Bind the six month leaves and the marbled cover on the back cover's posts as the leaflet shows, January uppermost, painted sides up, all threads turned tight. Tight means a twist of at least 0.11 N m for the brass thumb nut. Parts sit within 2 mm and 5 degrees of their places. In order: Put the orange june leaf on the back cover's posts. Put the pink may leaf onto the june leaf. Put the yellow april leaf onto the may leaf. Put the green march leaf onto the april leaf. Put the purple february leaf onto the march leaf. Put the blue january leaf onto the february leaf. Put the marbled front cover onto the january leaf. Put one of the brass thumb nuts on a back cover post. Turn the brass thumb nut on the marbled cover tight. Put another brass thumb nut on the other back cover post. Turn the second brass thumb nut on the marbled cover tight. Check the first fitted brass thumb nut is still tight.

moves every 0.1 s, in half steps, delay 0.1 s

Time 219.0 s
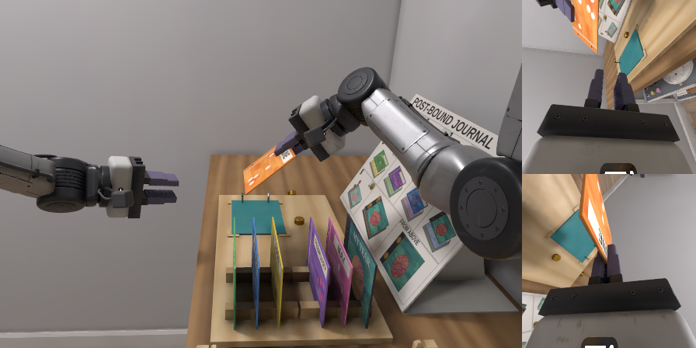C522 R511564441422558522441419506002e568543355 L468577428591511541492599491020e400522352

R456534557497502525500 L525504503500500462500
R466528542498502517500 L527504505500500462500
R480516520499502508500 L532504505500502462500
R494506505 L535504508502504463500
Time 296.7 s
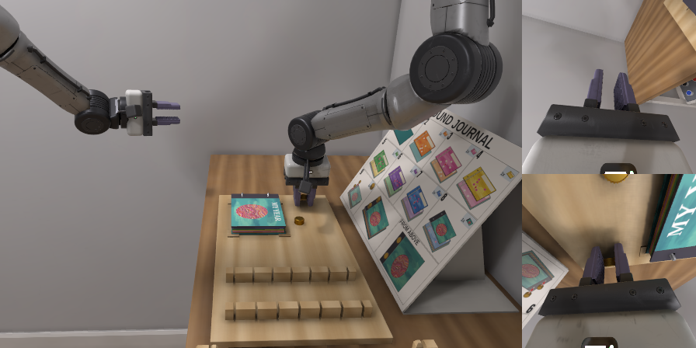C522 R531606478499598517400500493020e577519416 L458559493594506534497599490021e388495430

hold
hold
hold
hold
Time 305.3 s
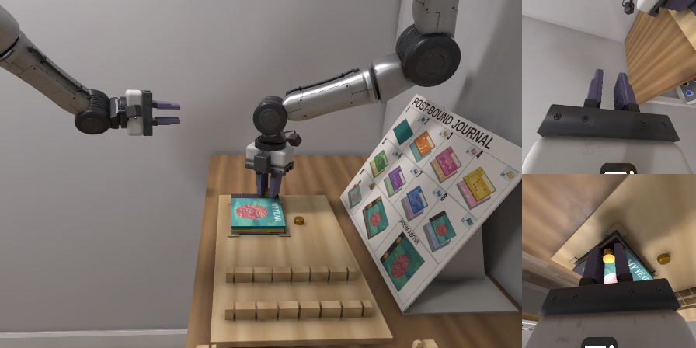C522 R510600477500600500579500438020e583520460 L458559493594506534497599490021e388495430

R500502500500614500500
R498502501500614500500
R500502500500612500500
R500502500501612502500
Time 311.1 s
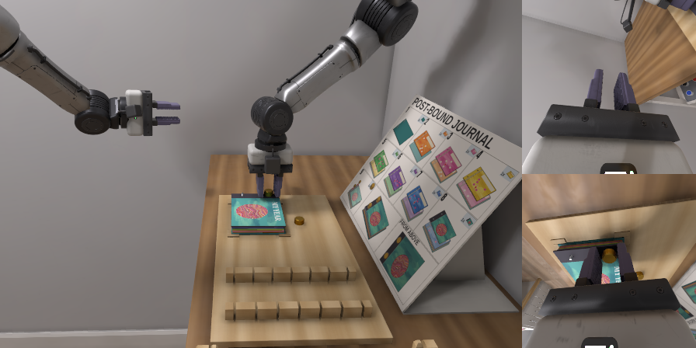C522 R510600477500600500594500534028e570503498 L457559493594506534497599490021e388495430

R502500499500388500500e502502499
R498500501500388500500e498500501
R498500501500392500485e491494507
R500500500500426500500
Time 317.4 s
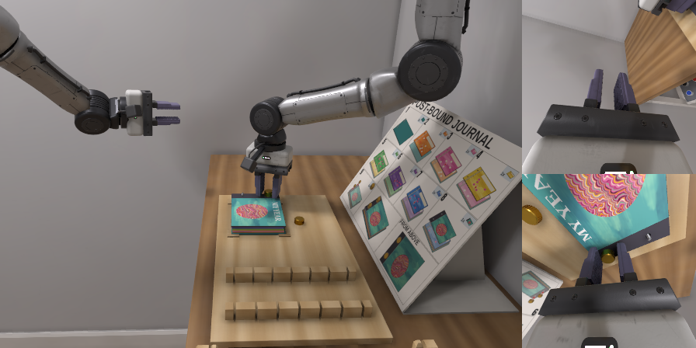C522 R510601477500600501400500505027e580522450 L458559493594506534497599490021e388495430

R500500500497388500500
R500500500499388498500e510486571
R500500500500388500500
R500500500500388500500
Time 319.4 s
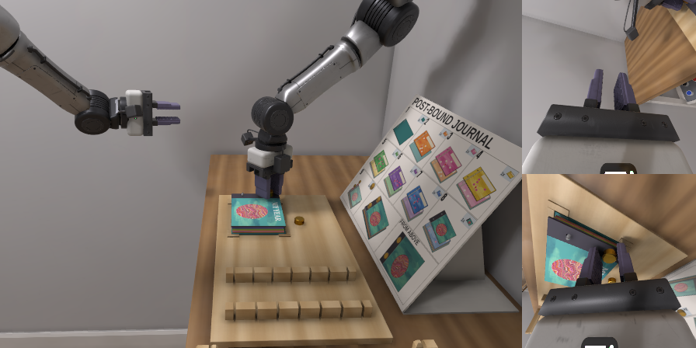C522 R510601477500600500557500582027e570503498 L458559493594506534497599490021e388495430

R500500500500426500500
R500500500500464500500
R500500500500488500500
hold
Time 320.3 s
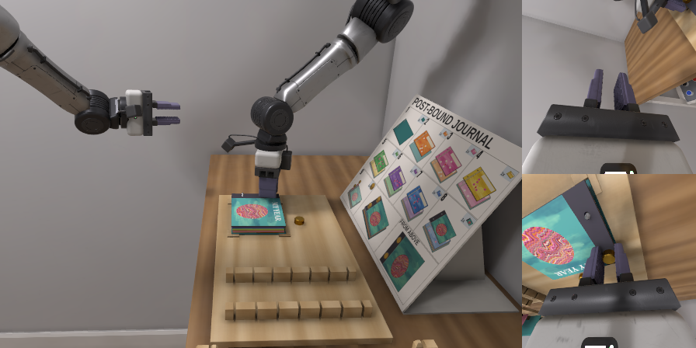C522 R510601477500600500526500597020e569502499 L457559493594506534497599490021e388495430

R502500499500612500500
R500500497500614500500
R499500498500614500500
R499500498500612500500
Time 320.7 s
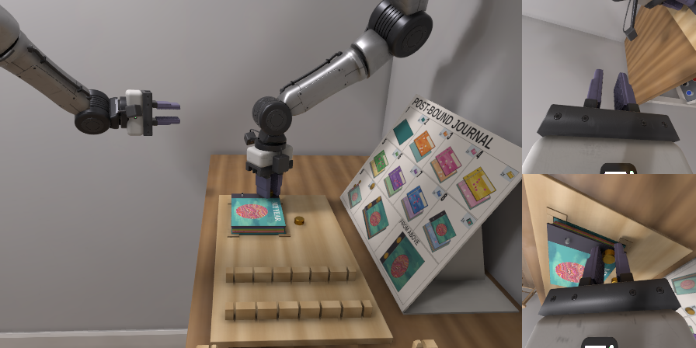C522 R510601477500600500589500546020e578509488 L458559493594506534497599490021e388495430

R499500498500612500500
R500500497500612500500
R499500498500614500500
R499500498500614500500
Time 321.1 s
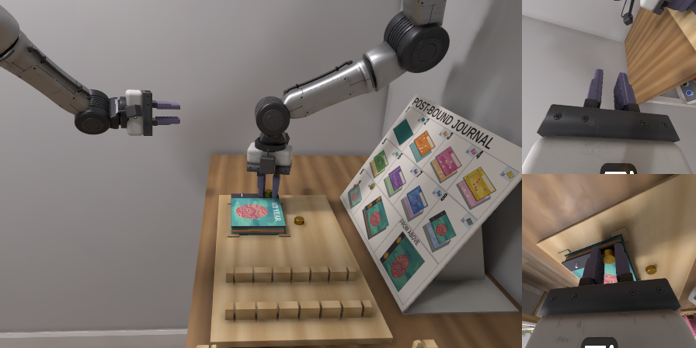C522 R510601477500600500594500465020e582515476 L458559493594506534497599490021e388495430

R499500498500612500500
R499500498500612500500
R499500498500614500500
R497500500500612500500
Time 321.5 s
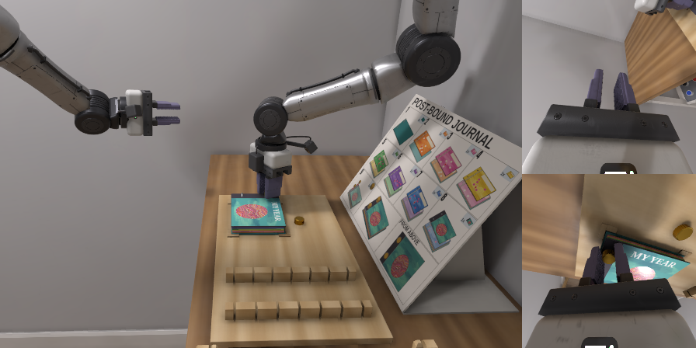C522 R511601477500600500537500407020e583519462 L458559493594506534497599490021e388495430

R497500500500612500500
R497500500500612500500
R497500500500612500500
R497500500500612500500
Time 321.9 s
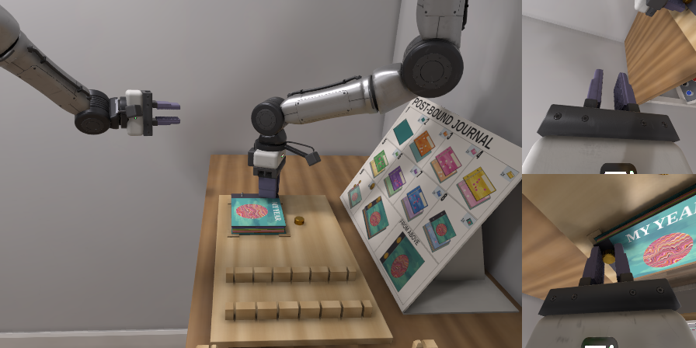C522 R511601477500600500456500410020e579522447 L458559493594506534497599490021e388495430

R497500500501612502500e471504437
R497500500501612502500
R498500501500614500500
R498500501500612500500
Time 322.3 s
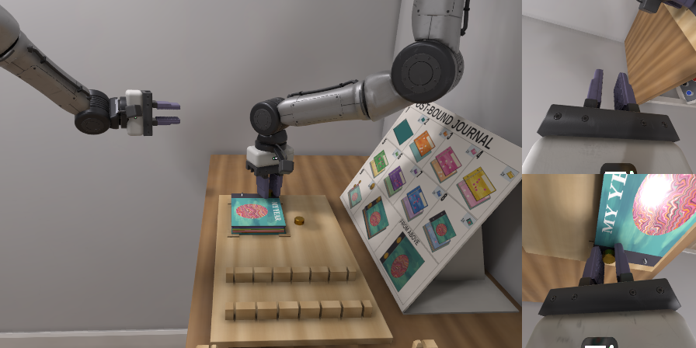C522 R510601477500600500404500473020e572522433 L458559493594506534497599490021e388495430

R498500501500610500500
R498500501500612500500e448490449
R500500500500612500500
R500500500500614500500
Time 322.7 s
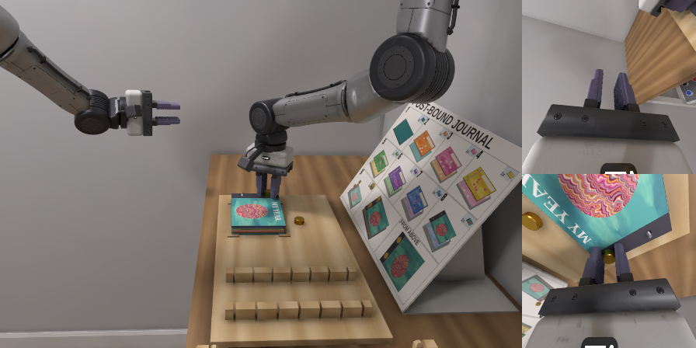C522 R510601477500600500415500552020e560520422 L458559493594506534497599490021e388495430

R500500500500614500500e448484467
R500500500500612500500e480494488
R500500500500612500500e496498498
R500500500500612500500e501500502
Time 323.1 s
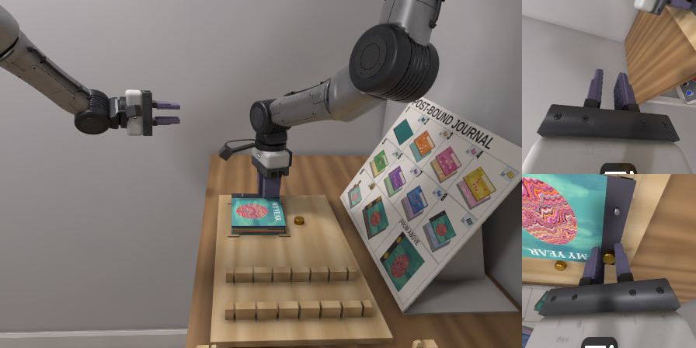C522 R510601477500600500482500598020e554518418 L458559493594506534497599490021e388495430

R500500500500612500500e501500502
R500500500500606500510e496500498
R500500500500572500507e496498498
R500500497500536500500e500500500
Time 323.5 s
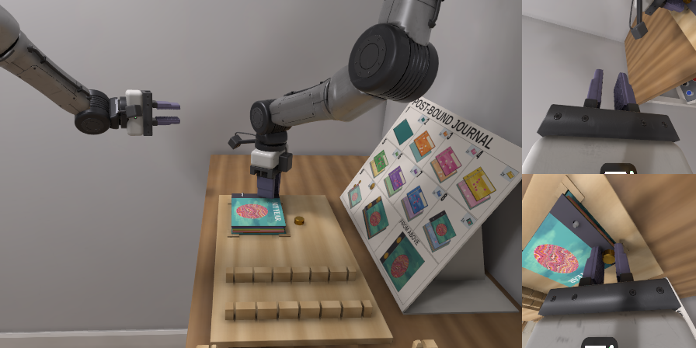C522 R510601477500600500551500586020e553518418 L458559493594506534497599490021e388495430

R499500498500514500500
R500500500
hold
hold
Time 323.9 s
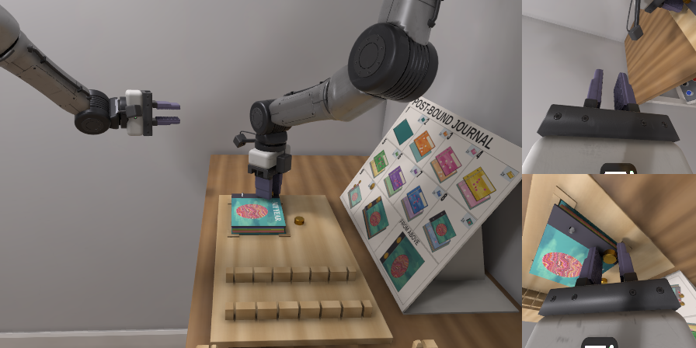C522 R510601477500600500556500583027e553518417 L458559493594506534497599490021e388495430

hold
hold
R500500500500454500500
R500500500500408500500e556518535
R501500502500390500500
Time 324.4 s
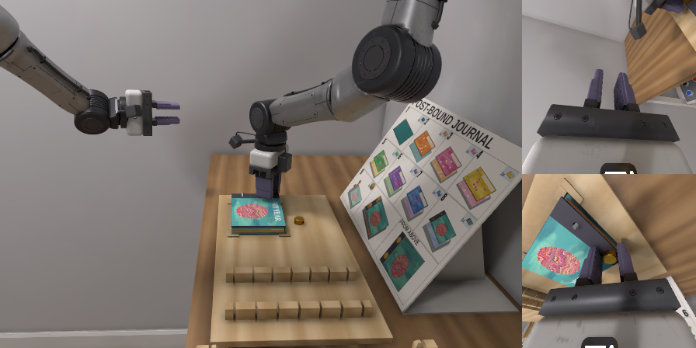C522 R510601477500600500526500596027e559520421 L458559493594506534497599490021e388495430

R500500500500388500500e562514553
R499500498500388500500
R503500500500388500500
R501500502498390501500e548506564
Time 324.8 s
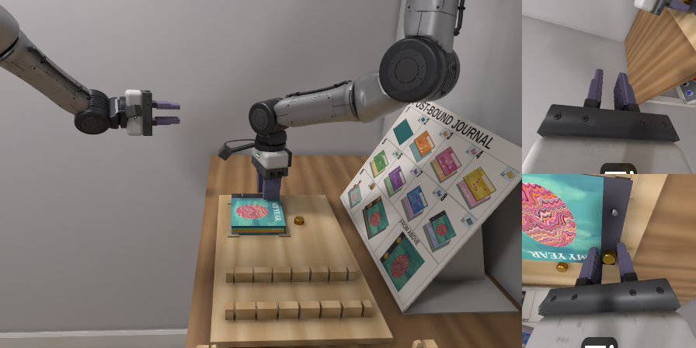C522 R510601477500600501438500579027e571522432 L458559493594506534497599490021e388495430

R498500501498390501500
R501500502500390500500
R500500500500388500500
R500500500500388500500e527494570
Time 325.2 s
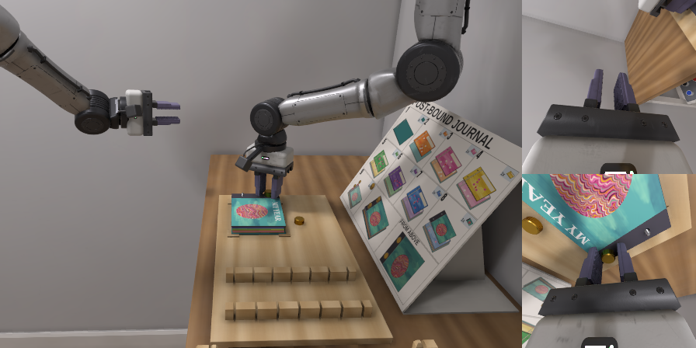C522 R510601477500600501400500508027e579522445 L458559493594506534497599490021e388495430

R500500500499390498500
R500500500499390498500
R500500500498390501500e513486569
R500500500498390501500
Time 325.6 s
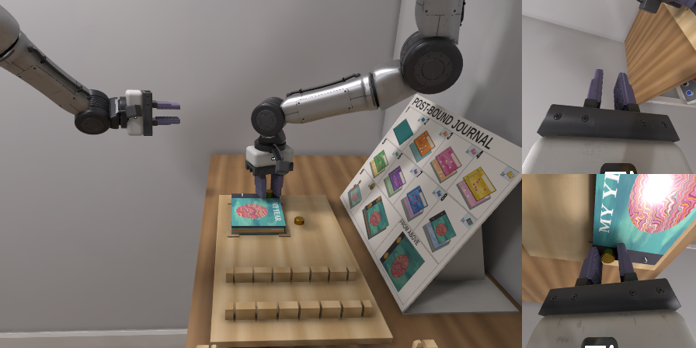C522 R511601477500600500426500433027e582520460 L458559493594506534497599490021e388495430

R500498503500390500500
R498500501500390500500
R500500500500390500500e493478566
R500500500499390498500
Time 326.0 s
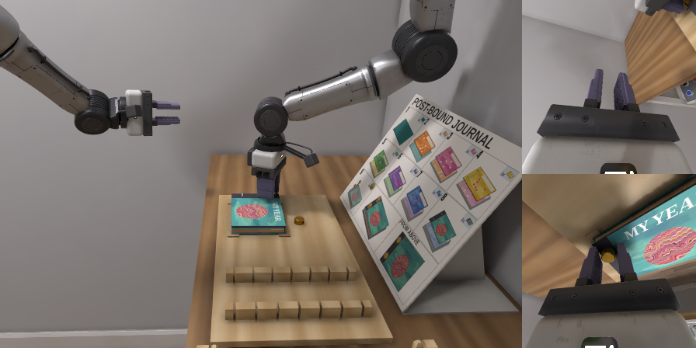C522 R510601477500600501489501401027e582516474 L458559493594506534497599490021e388495430

R498498501500390500500
R500500500498390501500
R500500500500390500500
R498500501500390500500e470472559
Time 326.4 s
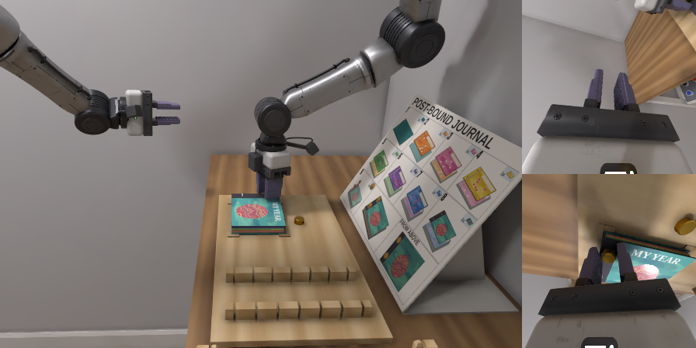C522 R510601477500600501572501431027e579511486 L458559493594506534497599490021e388495430

R499498498499388498500
R500498500499390498500
R500500500500390500500
R500500500500390500500e477480526
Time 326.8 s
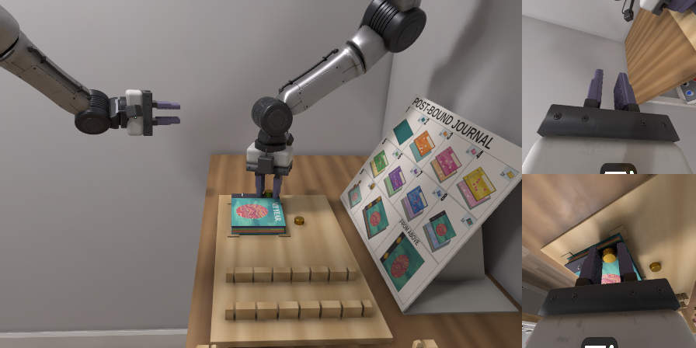C522 R510601477500600500600500496027e571504497 L458559493594506534497599490021e388495430

R500500500499390498500e492494509
R500500497499388498500e498500501
R500500500500390500500e500500500
R500500503500390500500e500498500
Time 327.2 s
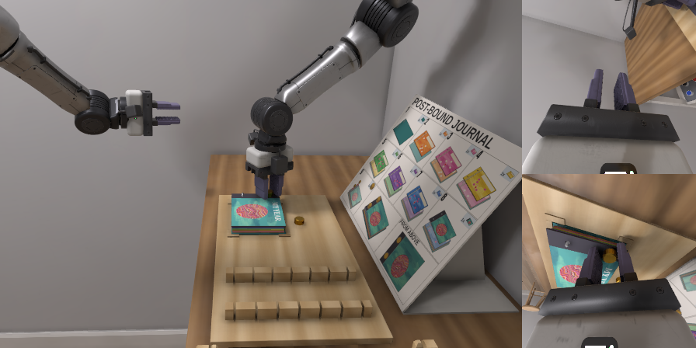C522 R510601477500600500571500570027e570503498 L458559493594506534497599490021e388495430

R501500502500396500473e497498502
R500500500500428500500
R500500500500464500500
R500500500500488500500
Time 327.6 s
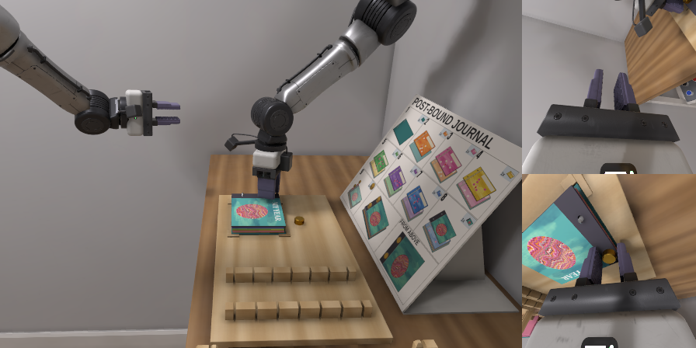C522 R511601477500600501523499597023e569502499 L458559493594506534497599490021e388495430

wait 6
R500500497
hold
hold
hold
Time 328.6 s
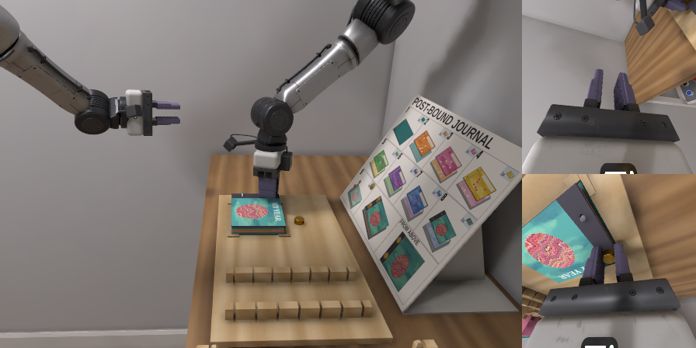C522 R510601477500600500523500597020e569502499 L458559493594506534497599490021e388495430

R500500497498544501500
R500500497498592501500
R500500497500612500500
R500500497500612500500
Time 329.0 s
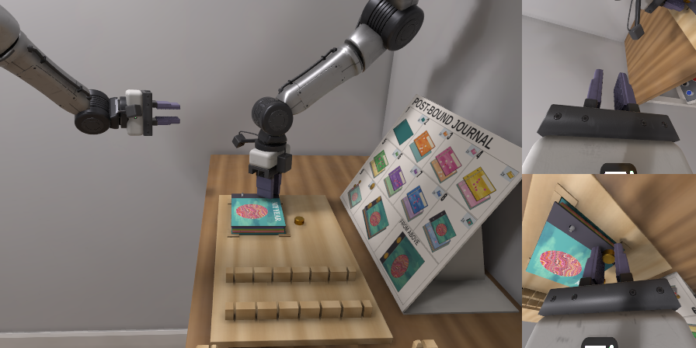C522 R510601477500600500569500572020e574507493 L458559493594506534497599490021e388495430

R500500497500612500500
R500500497500612500500
R500500497498612501500
R500500497498614501500
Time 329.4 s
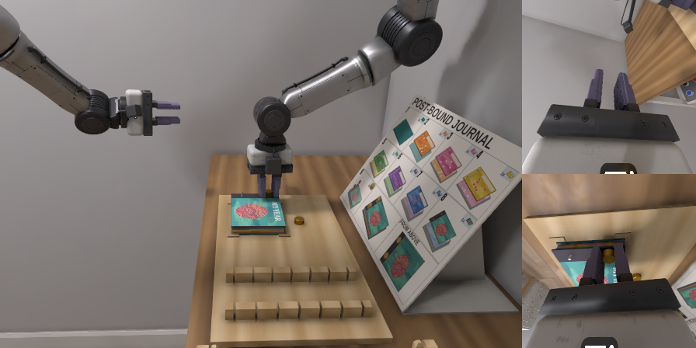C522 R510601477500600500600500498020e581513481 L458559493594506534497599490021e388495430

R500500497500614500500
R500500497500614500500
R500500497500614500500
R499500498498612501500
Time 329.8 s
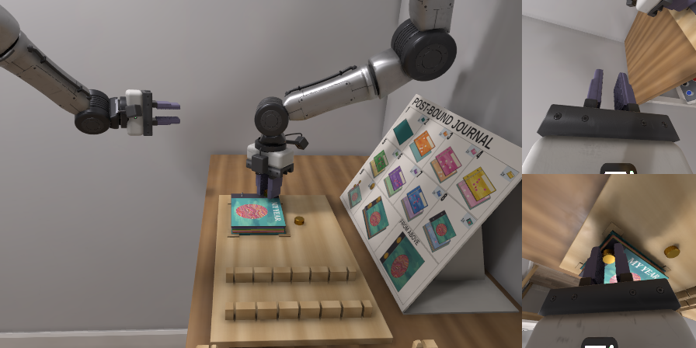C522 R511601477500600501566500425020e583518468 L458559493594506534497599490021e388495430

R499500498498612501500
R499500498500612500500
R499500498500612500500
R499500498500614500500
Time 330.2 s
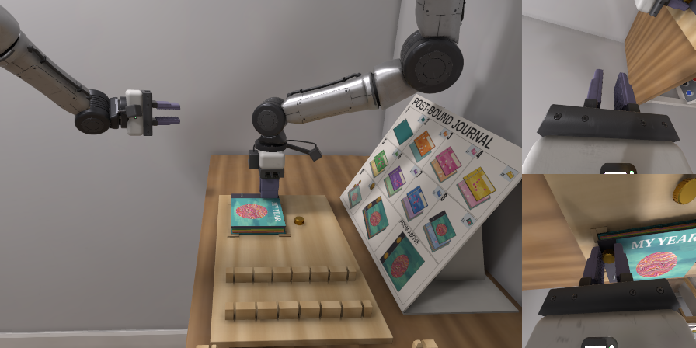C522 R511601477500600500490500401020e581521453 L458559493594506534497599490021e388495430

R499500498500614500500
R499500498500612500500
R499500498500614500500
R500500500500612500500
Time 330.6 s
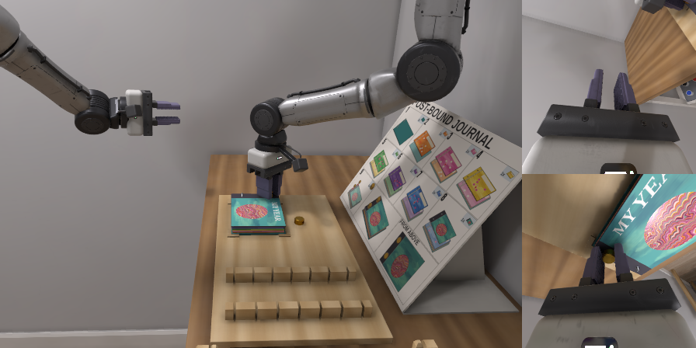C522 R510601477500600500419500441020e575522439 L458559493594506534497599490021e388495430

R500500500500612500500e460498442
R500500500500614500500
R500500500500614500500
R500500500500612500500
